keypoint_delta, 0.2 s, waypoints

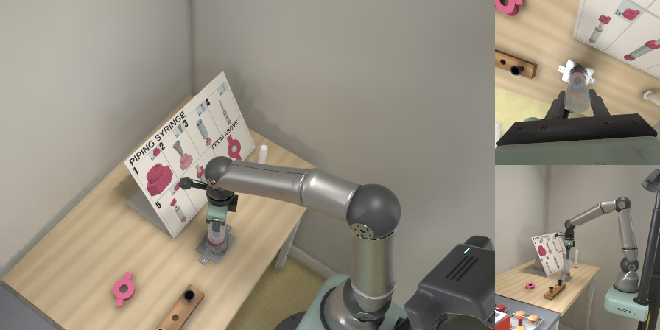R 16 1138 583, 0 100 -1, 12 1 99, 45. Camera 1300, 7 83 55, 100 -8 0

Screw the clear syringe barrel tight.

R500500499498501487502499517
